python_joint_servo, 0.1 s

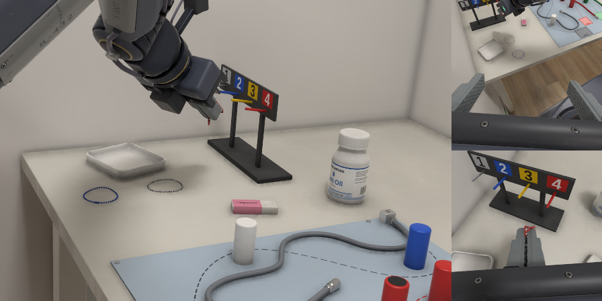R joints -21 55 23 90 73 -35 91, 590 134 112, 71 30 -63, 39 -92 0, 1. L joints -3 -71 -13 133 1 74 130, 172 253 285, 69 -39 -60, -55 -83 -9, 110. Torso joints 411. Camera 66 -697 413, 52 78 -34, 84 -53 7
right.servo_j([-0.363, 0.962, 0.396, 1.571, 1.274, -0.614, 1.585])
right.gripper.move(0.001)
left.servo_j([-0.054, -1.237, -0.230, 2.317, 0.023, 1.291, 2.262])
left.gripper.move(0.110)
torso.move(0.411)

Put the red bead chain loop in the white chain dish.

right.servo_j([-0.386, 0.949, 0.421, 1.620, 1.280, -0.577, 1.538])
right.gripper.move(0.000)
